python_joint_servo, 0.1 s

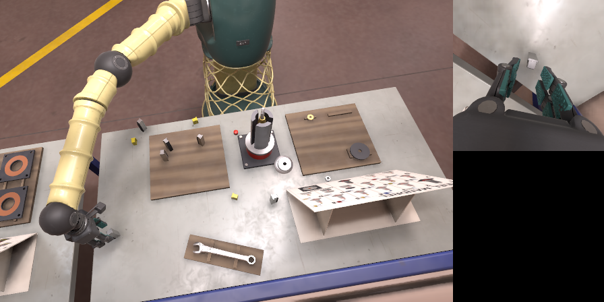R joints 110 31 34 31 -43 -85 52, 973 -598 85, 0 -1 -100, 90 44 -1, 43. Torso joints 509. Base. Camera 1199 -154 993, -46 1 -89, 13 99 -6
arm.servo_j([1.926, 0.543, 0.585, 0.538, -0.745, -1.476, 0.916])
arm.gripper.move(0.043)
torso.move(0.509)
base.move(0.000, 0.000, 0.000)

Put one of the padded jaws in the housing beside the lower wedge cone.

arm.servo_j([1.921, 0.548, 0.581, 0.554, -0.744, -1.457, 0.919])
arm.gripper.move(0.044)
